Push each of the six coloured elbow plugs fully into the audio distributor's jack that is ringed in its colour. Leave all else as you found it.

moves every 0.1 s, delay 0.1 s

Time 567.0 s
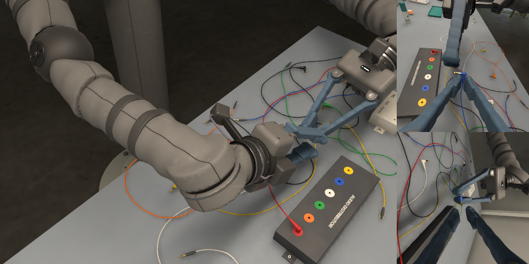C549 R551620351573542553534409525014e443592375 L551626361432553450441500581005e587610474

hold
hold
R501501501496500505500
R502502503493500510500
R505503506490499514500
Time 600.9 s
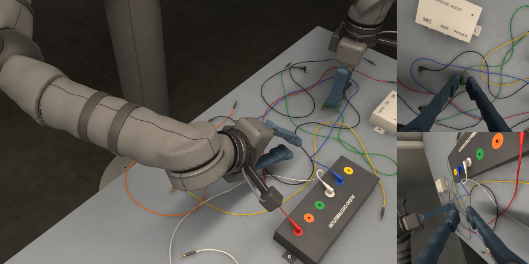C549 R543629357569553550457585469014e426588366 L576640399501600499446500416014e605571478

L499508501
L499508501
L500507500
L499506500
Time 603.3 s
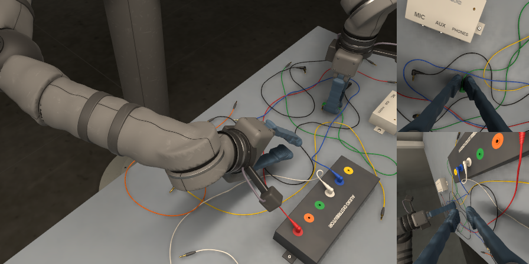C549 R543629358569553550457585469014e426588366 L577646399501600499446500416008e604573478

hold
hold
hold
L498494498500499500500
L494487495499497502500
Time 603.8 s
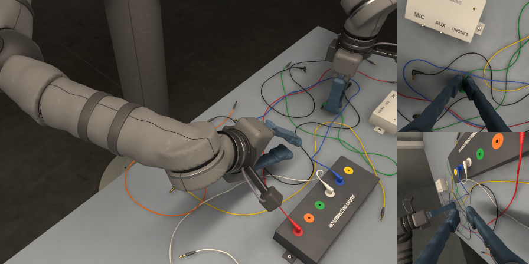C549 R543629357569553550457585469014e426588366 L576646399501600499446500416005e604573478

L486481487495490508500
L477481479491482516500
L470485473489474524500
L466489469488469530500
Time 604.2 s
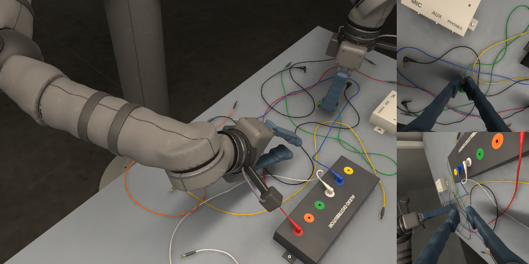C549 R543629357569553550457585469014e426588366 L571640393490599491460488409005e604572478

L465492468490467534500
L466494468492467537500
L466495468494469539500
L467496468496471541500
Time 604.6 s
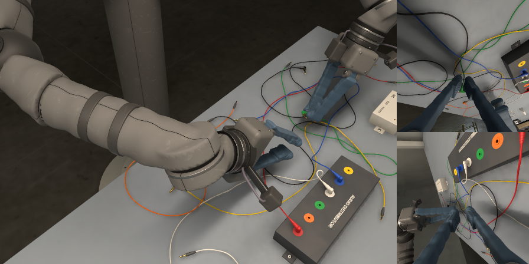C549 R543629357569553550457585469014e426588366 L558637382458586470508471405005e604575482

L468497470499474541500
R499500500 L471499472501478539500
L477500477502483534500
L482500481502487527500
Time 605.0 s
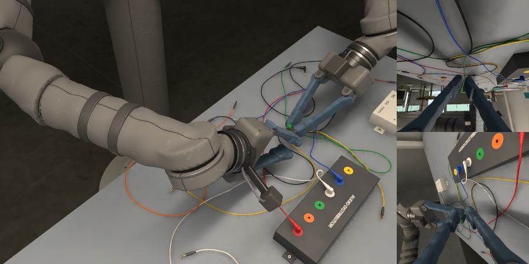C549 R543629358569553550457585469014e426588366 L547636373435562455545483412005e602583484

L488500488501491519500
L492500493501495512500
hold
hold
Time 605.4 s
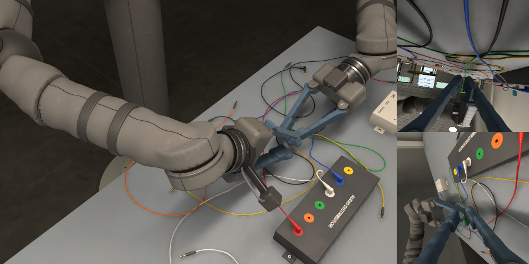C549 R543629358569553550457585469014e425588366 L542636367427543447558499419005e599591483

hold
hold
hold
hold
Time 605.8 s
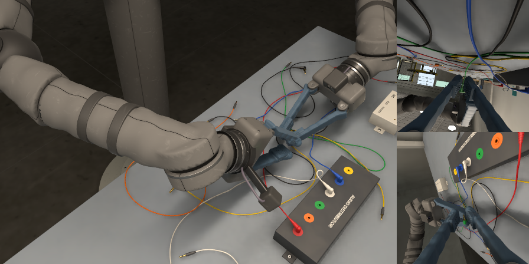C549 R543629357569553550457585469014e425588366 L542636367427542447559500419005e599591483

R501501501496500504500
R502503503493500508500
R505505507490499511500
R506508510490499511500
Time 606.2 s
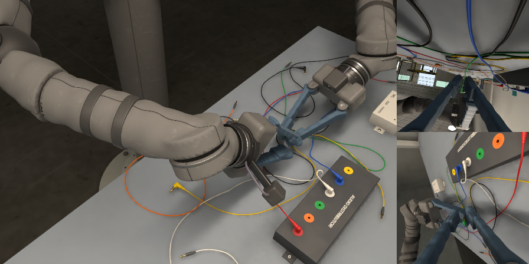C549 R543630358567558547454582466014e426585365 L542636367427542447558500419005e599591483

R506507510493499508500 L500500499
R504505508
R502503504
R501502502500500500486
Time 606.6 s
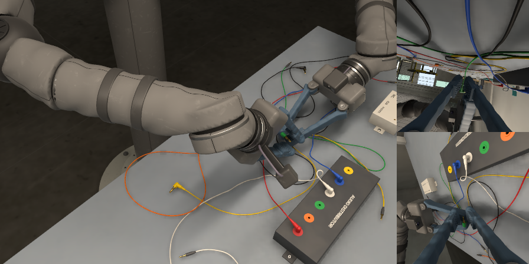C549 R545632361559568542446573458014e429581365 L542636367427542447558500419005e599592483

hold
hold
hold
hold
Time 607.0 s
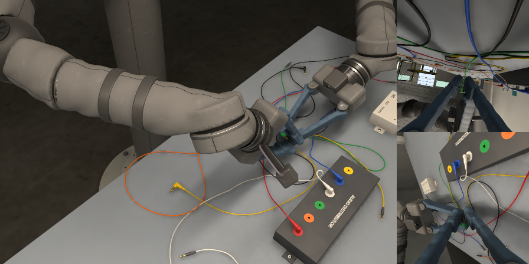C549 R545633362559568542446573458004e429581365 L542636367427542447558500419005e599592483

hold
L500500500500500501510
L500500500500500500504
L500500500500500500500
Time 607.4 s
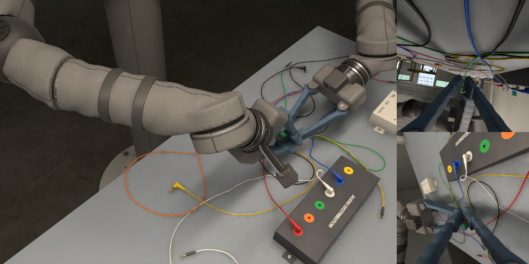C549 R545633362559568542446573458002e429581365 L542636367426542447559500419005e599592483

R500499501500500500500
hold
hold
L500500500
L503500502
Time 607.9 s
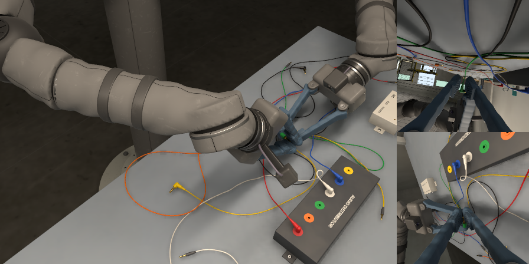C549 R545632362560568542446573458002e429581365 L542636367426542447558500419010e599592483

L507500505
L511501508
R500501500500501501500 L513500510500500500504
R499501499503504502500 L514498511
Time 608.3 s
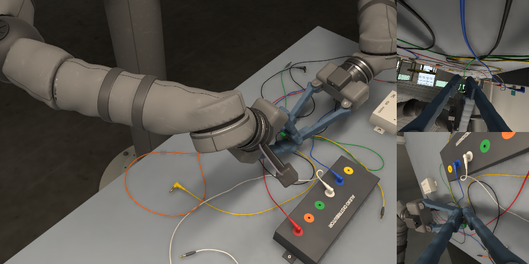C549 R545632362560568542446573458002e429581365 L545636369427542447559500419010e599591485

R499502499507508504500 L515496511498501498500
R497503498513515507500 L511493508490507490500
R496504498518521510500 L507491505481514481500
R495504499523526512500 L503490502474520473500
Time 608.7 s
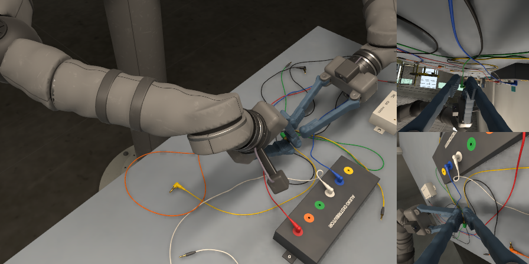C549 R545633361561568542436573474002e428581365 L549634372427544447554490417014e600589488

R494505500526529514500 L501491500470523469500
R493506501528530514500e487494495 L499492499468526467500
R493506501529530514500e486493495 L498493499468528467500
R493505503529530514500e487494495 L498494498468529467500
